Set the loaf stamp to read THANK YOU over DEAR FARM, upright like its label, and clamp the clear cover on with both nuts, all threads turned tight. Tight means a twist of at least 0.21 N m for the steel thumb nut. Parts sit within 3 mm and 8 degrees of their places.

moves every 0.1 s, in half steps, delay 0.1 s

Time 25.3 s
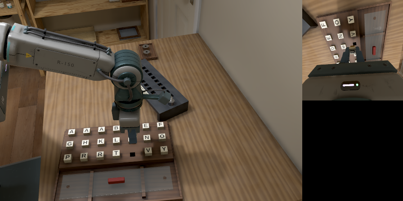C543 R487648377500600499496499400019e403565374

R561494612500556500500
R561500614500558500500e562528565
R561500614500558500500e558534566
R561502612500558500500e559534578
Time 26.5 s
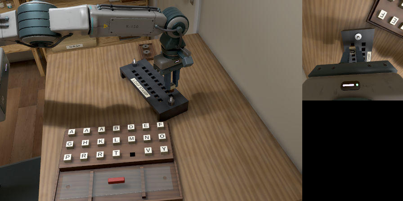C543 R516652431500600500413500450019e430582412

hold
hold
R500512500
R498522501
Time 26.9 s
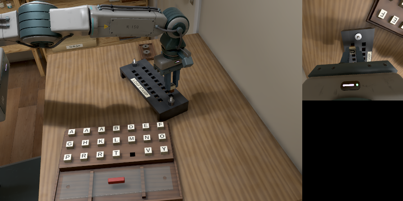C543 R516652431500600500413499450019e431582413

R498532501
R500532500
R500530498
R500526500
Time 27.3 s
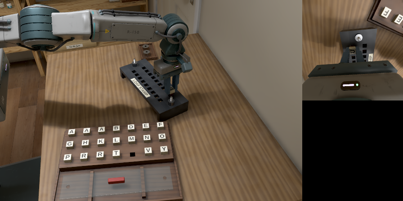C543 R516658432500600500413500450019e431585412

R500516500
hold
hold
hold
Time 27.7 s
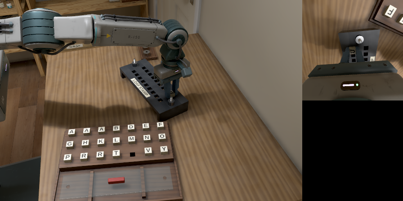C543 R516661432500600500413499450019e431586412

R500500500500500500511
hold
hold
hold
R500490500
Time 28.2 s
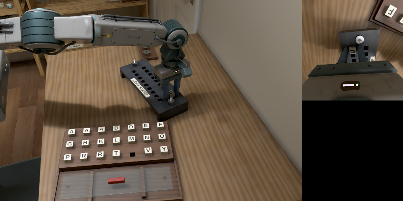C543 R516661432500600500413499450030e431586412

R500476500
R498458485500490498500
R490446456500472500500
R484452422500450500500
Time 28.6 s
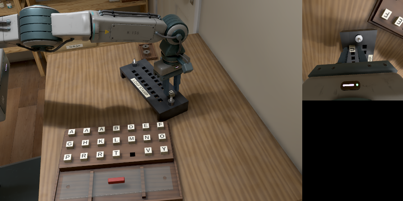C543 R515655430500600500416500446030e431584411

R480474398502430500500
R477496385502420500500
R476506381500416500500
R474516387500416500500
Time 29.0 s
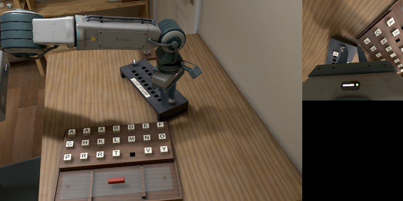C543 R511651406500600500457500410030e424581395

R477532393500420500500
R482538415500432502500
R490534442498452501500
R495520472498472500500
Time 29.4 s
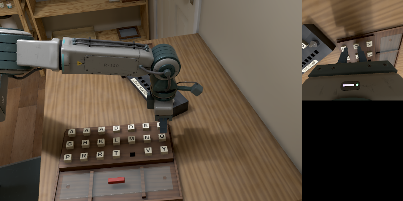C543 R507657388499600500503500400030e420586385

hold
hold
R500500500500500500500
R500500498
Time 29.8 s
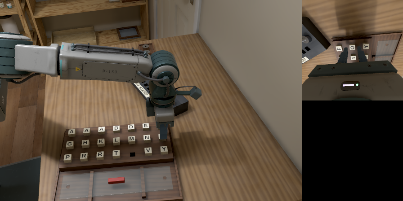C543 R507659387500600499508499400030e420586384

hold
hold
R500506502
R498512501
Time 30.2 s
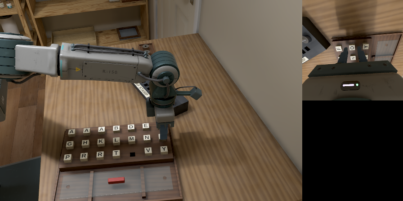C543 R507659387500600500508500400030e420586384

R498524500
R498530500
R500530500
R500520500
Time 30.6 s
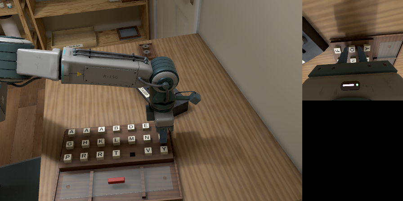C543 R507664387500600500508500400030e420589384

R500508500
hold
hold
R500500500500500500482
hold
